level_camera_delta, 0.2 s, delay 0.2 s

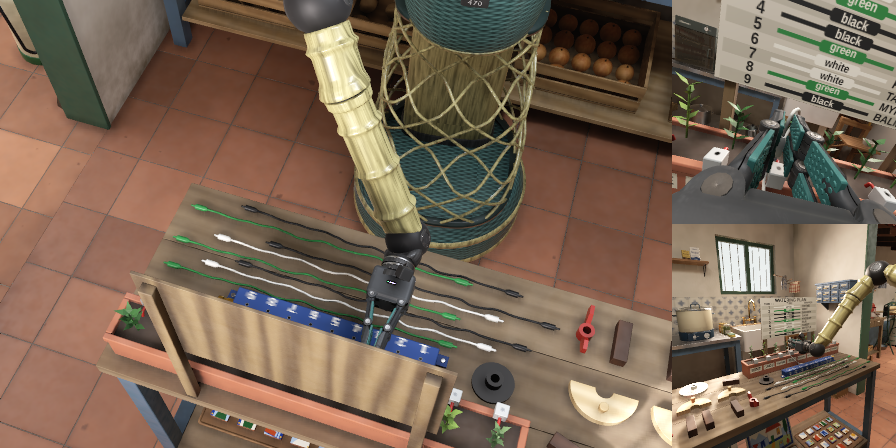R 60 1336 560, -32 4 -95, -95 1 32, 11. Base. Camera 2308, 0 85 52, 100 0 0

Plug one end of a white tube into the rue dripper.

R496502499500500500489
